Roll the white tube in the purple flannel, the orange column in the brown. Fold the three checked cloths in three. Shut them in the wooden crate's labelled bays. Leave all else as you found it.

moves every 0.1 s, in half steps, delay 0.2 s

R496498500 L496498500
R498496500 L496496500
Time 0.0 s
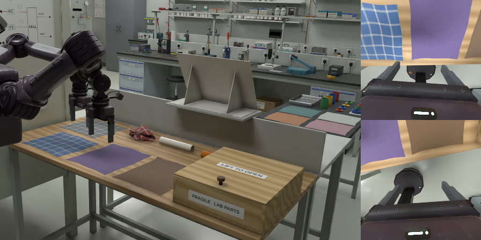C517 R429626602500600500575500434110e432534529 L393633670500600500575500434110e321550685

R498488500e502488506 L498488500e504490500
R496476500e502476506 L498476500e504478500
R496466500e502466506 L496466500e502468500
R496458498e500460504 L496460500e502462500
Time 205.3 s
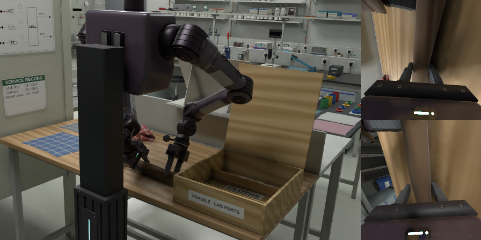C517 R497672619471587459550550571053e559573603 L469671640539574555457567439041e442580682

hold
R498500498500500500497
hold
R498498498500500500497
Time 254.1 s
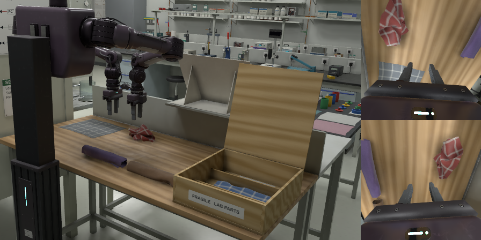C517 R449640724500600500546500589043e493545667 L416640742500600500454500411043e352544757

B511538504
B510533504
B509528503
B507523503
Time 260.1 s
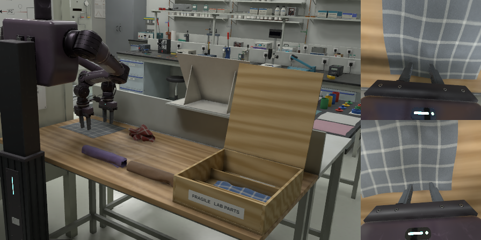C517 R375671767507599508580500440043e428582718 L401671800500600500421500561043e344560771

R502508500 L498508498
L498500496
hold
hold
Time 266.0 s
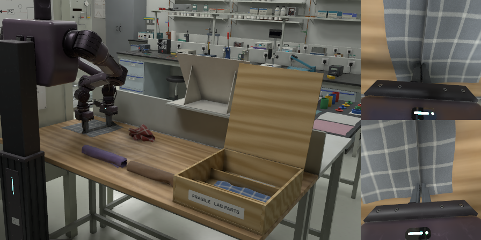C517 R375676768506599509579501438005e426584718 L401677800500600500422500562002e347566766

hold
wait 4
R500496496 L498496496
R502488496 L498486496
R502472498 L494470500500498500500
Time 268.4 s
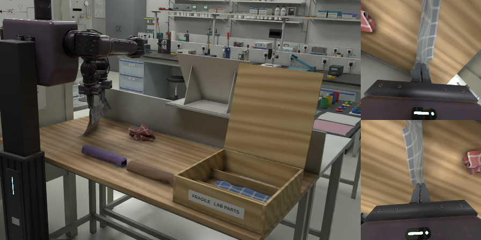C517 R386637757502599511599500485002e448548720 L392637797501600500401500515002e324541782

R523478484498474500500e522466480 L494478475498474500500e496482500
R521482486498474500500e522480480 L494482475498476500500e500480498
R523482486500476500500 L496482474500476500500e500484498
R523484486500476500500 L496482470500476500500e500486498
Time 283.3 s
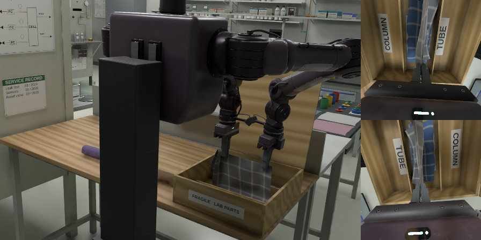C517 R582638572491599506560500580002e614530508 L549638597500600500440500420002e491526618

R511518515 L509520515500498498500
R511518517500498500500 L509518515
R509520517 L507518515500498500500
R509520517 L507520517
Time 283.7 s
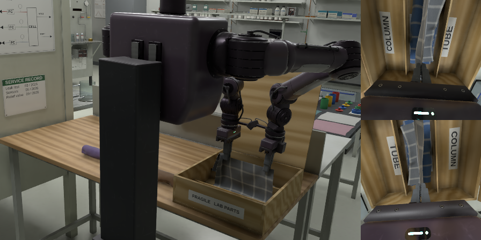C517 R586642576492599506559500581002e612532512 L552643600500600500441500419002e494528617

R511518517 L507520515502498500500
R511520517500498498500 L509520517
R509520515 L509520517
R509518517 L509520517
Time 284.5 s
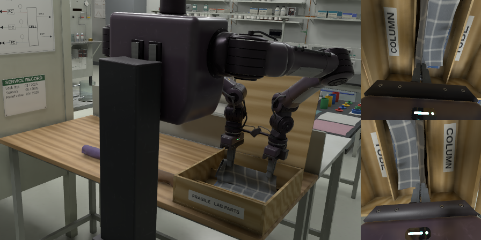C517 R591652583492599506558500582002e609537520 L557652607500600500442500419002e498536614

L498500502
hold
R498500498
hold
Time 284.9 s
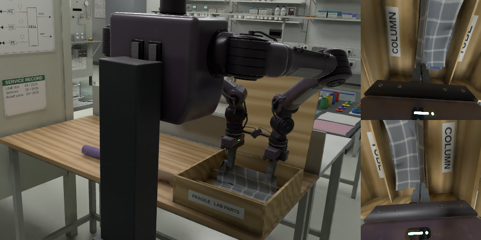C517 R591653584492599506558500582002e608539521 L558653609500600500442500419002e499537613

hold
hold
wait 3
R496498498502500500500 L494500496500500498500
R494498494504500498500 L492500493502500498500
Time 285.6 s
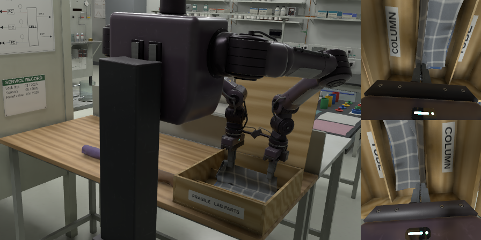C517 R591653584492599506558500582002e608539521 L558653609500600500442500419002e499537613

R491498489506500496500 L491500489506500496500
R489500485509500493500 L489498487509500493500
R485502481511500491500e507494486 L485500481511500491500
R483502481513500491500e509496481 L483502481513500491500e481514511
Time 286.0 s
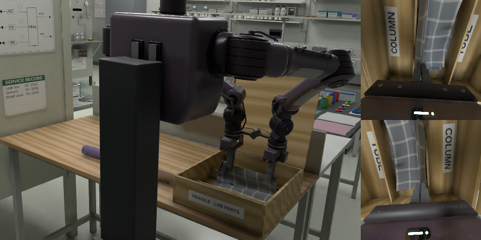C517 R591653583494599509558496582002e609539519 L557653607502600503442504419002e498537614

R484502479513500491500 L481506481515500491500e479528510
R484506479513500491500 L482508479513500491500e481526509
R483510481515500491500 L483508481513500491500e490520503
R484512479515500491500e506522472 L485510481515500491500
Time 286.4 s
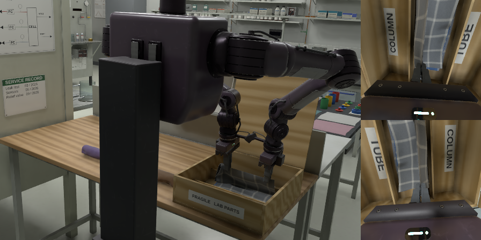C517 R587654579500598519557484581002e611538514 L554654603509599513443516420002e494539616

R485512481513500489500e506528468 L485512481515500489500
R487512483513500489500e504524474 L485514481513500489500
R487514483515500491500e502520478 L487514483513500491500
R485516485515500491500e502526474 L485516485513500491500
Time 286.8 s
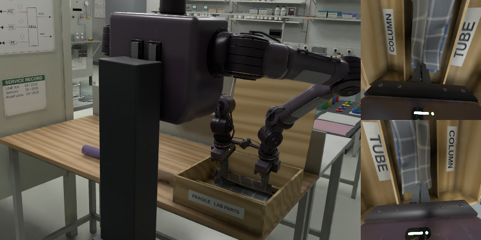C517 R584657575508596529555472578002e613542507 L551657599516596523444528422002e492542617

R487518485513500491500e498534472 L487518485513500489500e496532494
R489518487513500491500e498530478 L489518487515500489500e490540493
R489520489515500489500e496528480 L489520489515500491500e499536490
R491520489515500489500e494532479 L491522489513500491500
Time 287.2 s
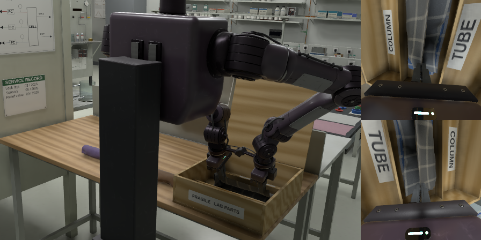C517 R582661571514591538553461575002e613547501 L548661595523592532447540425002e492547615

R491520489513500491500e493530481 L491520489511500491500
R492516493511500493500e493524489 L492516493511500493500e497528492
R494510496508500495500e495518492 L494510496508500495500e488526497
R496506498e497512492 L494506498e490518499
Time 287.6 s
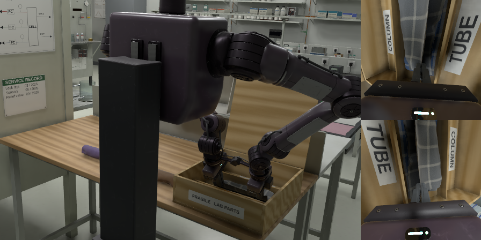C517 R581666569520586547550450571002e612554496 L547666593529587541450550430002e493553613

hold
L498500500
hold
hold
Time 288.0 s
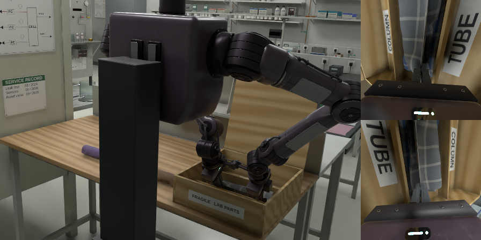C517 R580667569522585549549447569002e611557495 L546667593531585543451553431002e491558612

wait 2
R496498500500500500510 L496498500500500500510
R496498500500500500507 L496498500500500500507
hold
R498498498
hold
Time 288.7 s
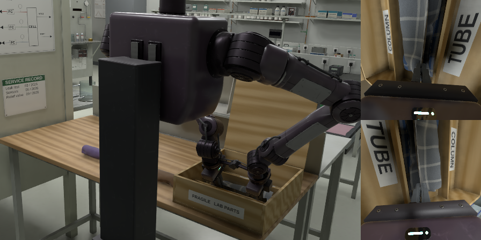C517 R580667569522585549549447569003e611557495 L546667593530585543450553431002e491558612

L498498500500500498497
hold
R498498500500500498497 L496498500500500500506
hold
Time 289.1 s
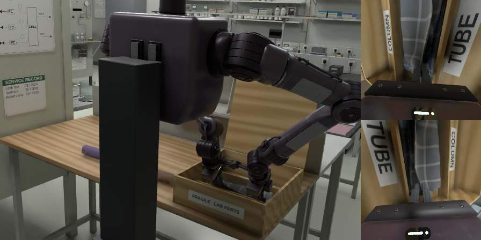C517 R580667569522585549549447569009e611557494 L547667593531585543451553431002e491558613

R496498500500500500506
hold
hold
hold
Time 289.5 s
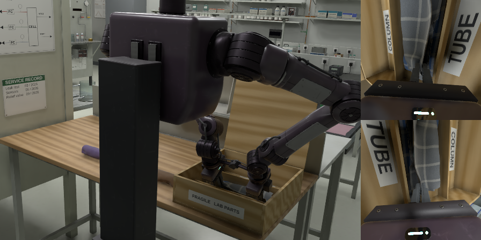C517 R580667569522584549549447569003e611557495 L546667593531585543451553431007e491557613

hold
R498498500500500500507 L498498500500500500507
R496496498 L496496498
R496492496500500500503 L496492496500500500503
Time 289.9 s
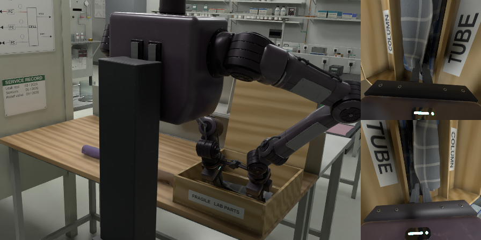C517 R580667569522585549549447569014e611557495 L546667593531585543451553431013e491557613

R494486494 L492486493
R491480491 L491482491
R489476489 L491478489
R489474487500500498504 L491474487502500498504
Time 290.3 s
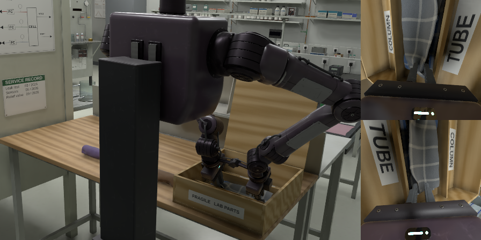C517 R580665568522585549549448569017e612556493 L546665592530585543451553431017e490557613

R489472487 L489470487
R489468489500500502505 L489468487498500502505
R491462491493500508500 L491464491491500507500
R492458495483500511506 L494458494483500511506
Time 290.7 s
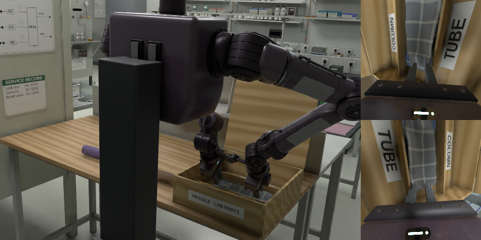C517 R578659565522585549549447569026e613554490 L544659589531585543451553431026e489557614

R496454498477500514500 L496454498479498514500e489466519
R500452500475500516504 L498452502477500516504
R502452502475500518500 L500452506477500518500
R504452506475500518504 L504452506475500518504
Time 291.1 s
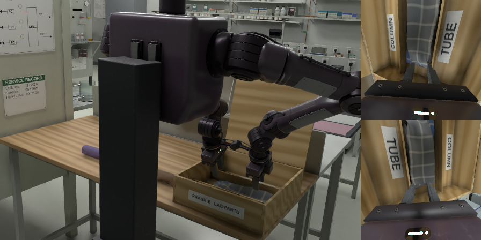C517 R577649564514591538553461575036e614549487 L543650588523592532447539425036e485552618

R507452509473500516500e503470546 L505452508475500518500
R507454513473500516503 L505454512477500518503e503458508
R505458512477500516500 L505458512479500516500e510452505
R503462510479502514500 L505464508481500513500e512456501
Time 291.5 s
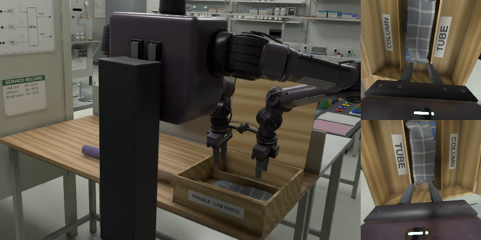C517 R579639566501598520557483581043e615544493 L544639590509599513443516420043e483546621

R502472506485500509500 L504474504485500509500e510472499
R500484502492500505500 L500484502492500505500
R500492500 L498492500
L498496500
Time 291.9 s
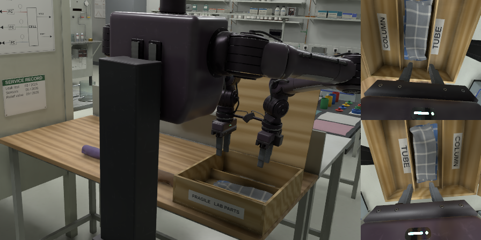C517 R580632568492599507558499582043e615539500 L546633592500600501442501419043e485537622

hold
hold
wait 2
B500501500
B501505500
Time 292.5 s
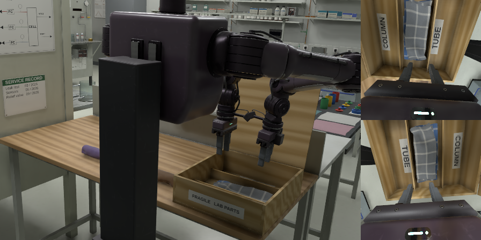C517 R580632568491599506558500582043e615539501 L546632592500600500442500419043e485536622

B503511500
R494498502 B504516500
B505521500
B506527501
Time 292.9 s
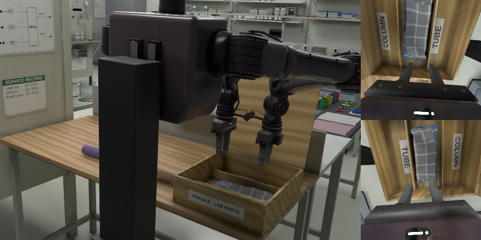C517 R579632569491599507558500581043e613539502 L545632593500600500442500419043e483536624

B508532501
B509536500
B510540500
B511545500
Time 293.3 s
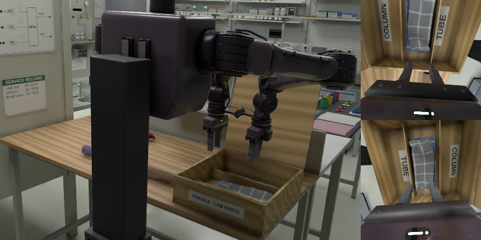C517 R571632579491599506558500582043e606539512 L537632603500600500442500418043e475536633

B512549501
B512553501
B513556501
B514559500
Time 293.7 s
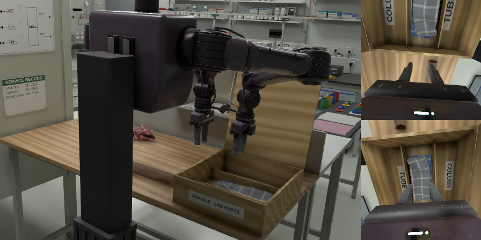C517 R558632595491599506558500582043e593539528 L525632618500600500442500418043e463536648

B515562500
B515564501
B516565501
B516567501
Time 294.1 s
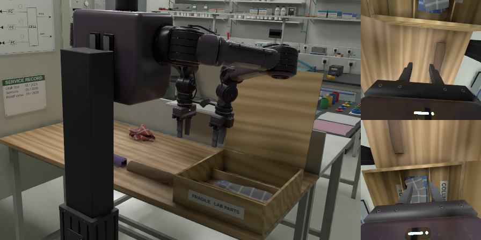C517 R541632615491599506558500582043e576539548 L507632639500600500442500418043e445536669

B516568501
B516568501
B517569500
B517569500
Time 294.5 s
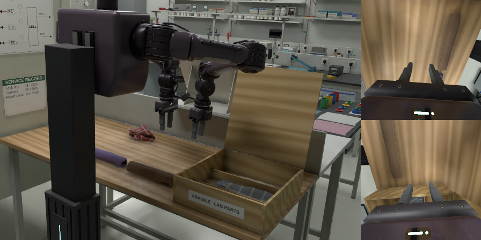C517 R521632639491599506557500582043e557539572 L487632663500600500443500418043e426536692

B516567501
B516566501
B516565501
B515563501
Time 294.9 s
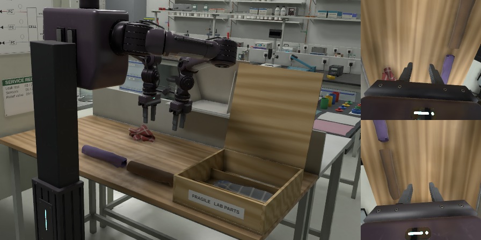C517 R501632664491599506557500582043e537539596 L467632687500600500443500418043e405536716

B514560500
B514557500
B513554501
B512551501
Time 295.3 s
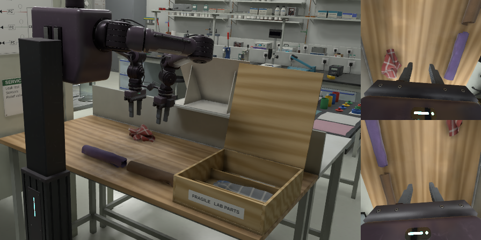C517 R482632686491599506557500582043e518539619 L448632710500600500443500418043e387536739

B511547500
B510543500
B509538500
B508533500
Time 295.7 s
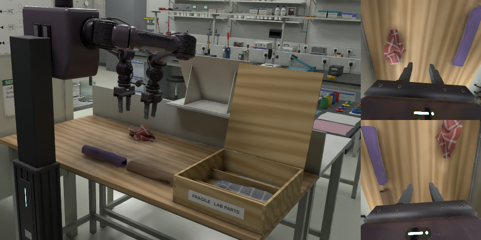C517 R467632704491599506557500582043e503539637 L433632728500600500443500418043e371536757

B507528501
B506524501
B505519500
B503513500
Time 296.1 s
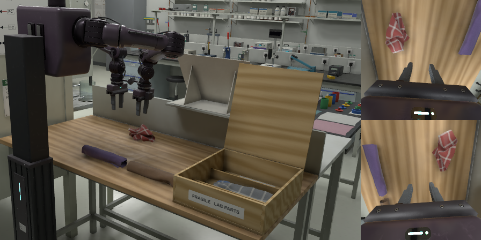C517 R457632716491599506557500582043e493539649 L423632740500600500443500418043e361536768

B502507500
hold
hold
hold
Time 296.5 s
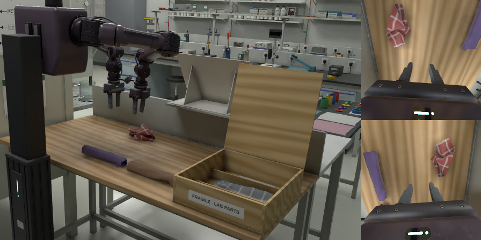C517 R452632722491599506557500582043e489539654 L418632745500600500443500418043e357536773

hold
hold
hold
L498500504500504498500
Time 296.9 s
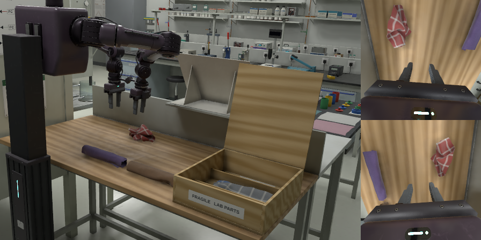C517 R453632721491599506557500582043e489539654 L419632744500600500443500418043e357536773

L502502506500508496500
L507506513499512492500
L511508519499518488500
L514512525499526486500
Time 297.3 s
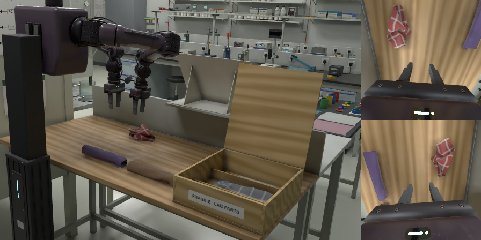C517 R453632721491599506557500582043e489539654 L419632745501600500441501420043e357536774

L516514529499530484500
L516514529497530482500
L516512529497530482500
L516512527499530482500
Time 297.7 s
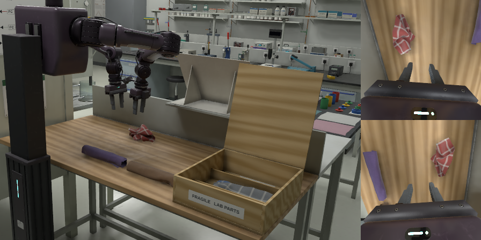C517 R453632721491599506557500582043e489539654 L423635751511599498427507432043e352537776

L516514527499530482497
L518512527497530482500
L516512527497530482500
L514514527499530482500
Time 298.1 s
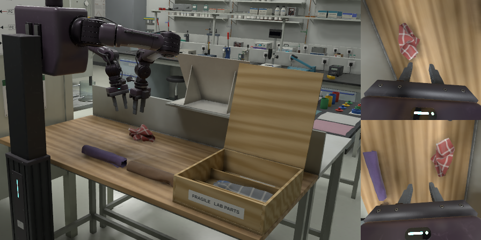C517 R453632721491599506557500582043e489539654 L427639757523597493415517450043e346538777

L514516523499530482500e498506500
L513518519501528482500
L511520517503526480500
L509526513508524479500
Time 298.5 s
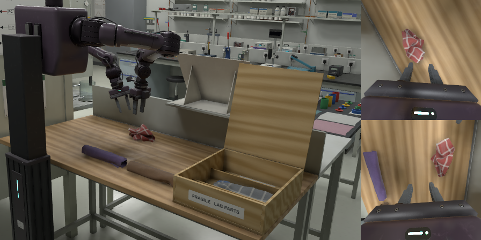C517 R453632721491599506557500582043e489539654 L431642763533593485409528471040e343539778

L509526513512522477500
L505530508514520475500
L506530506514520473500
L504532506514520475500
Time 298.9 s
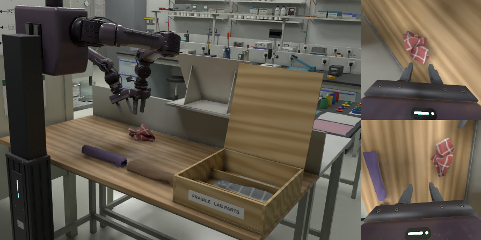C517 R453632721491599506557500582043e489539654 L434648767544588482410543490040e341543778

L504532504514518475500
L504528502512518477500
L502522502509516483500
L504514502507510486500
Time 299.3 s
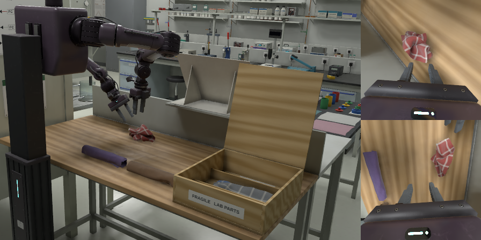C517 R453632721491599506557500582043e489539654 L436655769558580483420560509040e338550777

L500508498505506492500
L498504498502502496500
hold
hold
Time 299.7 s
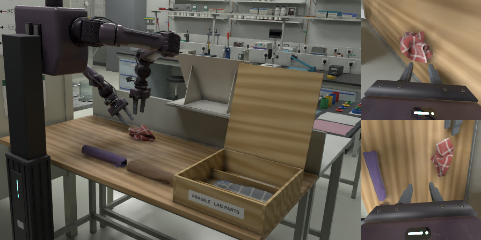C517 R453632721491599506557500582043e489539654 L436659769564575482428567519040e337554776

hold
hold
hold
L500498498
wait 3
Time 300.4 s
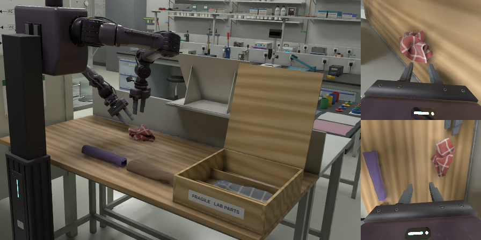C517 R453632721491599506557500582043e489539654 L437659769565574482428567519040e337554776

L498500498500500500497
L498504496
L498510496
L496516494
L497520492
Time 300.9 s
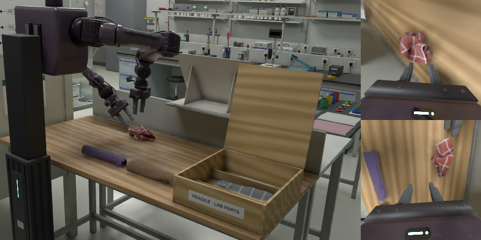C517 R453632721491599506557500582043e489539654 L437660769565574482428567519039e338554775

L499522492
L503522492
L507518490
L513510491500500500497
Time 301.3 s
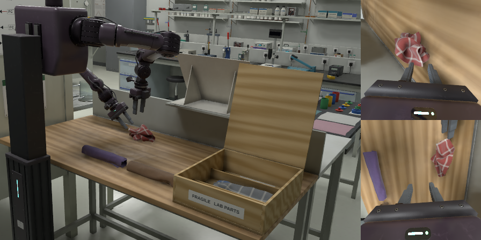C517 R453632721491599506557500582043e489539654 L437665767565574482428567519037e339558774

L517502491
L519498493
L519498493e525502492
L516496495e525500494
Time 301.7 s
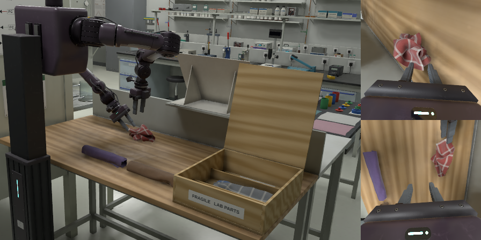C517 R453632721491599506557500582043e489539654 L440667766564574482428567519037e342560772

L512496495
L508498497
L504498498
hold
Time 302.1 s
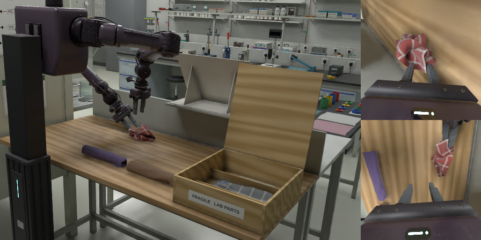C517 R453632721491599506557500582043e489539654 L444667765564574482428567519034e346560771

hold
L498498498500500500492
hold
L498498498
hold
L498498498500500500493
